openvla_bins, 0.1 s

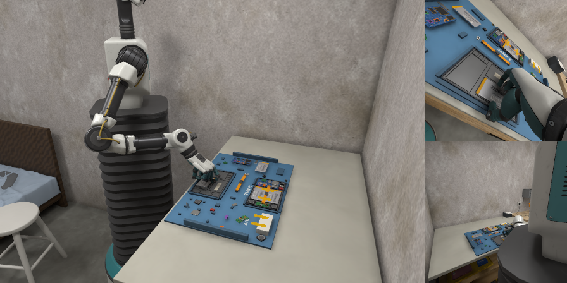R -30 174 1256, 0 91 41, 94 14 -30, 27, tips 18 18 107, 17 76 108, 6 45 63, -10 43 56, -22 42 51. Base. Camera 682, 0 -91 -40

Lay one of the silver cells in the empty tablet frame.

128 129 128 128 128 128 32 127 128 128 128 128 128 128 128 128 128 128 128 128 128 128 128 128 128
